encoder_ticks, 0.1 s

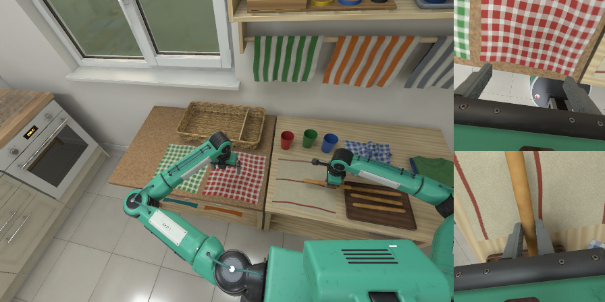R joints 83 30 -89 101 83 -89 -18, 563 -87 76, -1 0 -100, 100 -2 -1, 20. L joints 89 72 -80 115 93 -98 43, 495 391 185, 0 0 -100, 0 -100 0, 110. Torso joints 543. Base. Camera 19 180 1038, 55 22 -80, 23 -97 -11
2989,2389,1035,3201,2997,1039,1849,20,3056,2872,1138,3359,3110,933,2538,110,543,0,0,2048

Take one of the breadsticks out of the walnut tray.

2979,2315,1035,3129,2984,1045,1850,17,3056,2872,1138,3359,3110,933,2538,110,542,0,0,2048
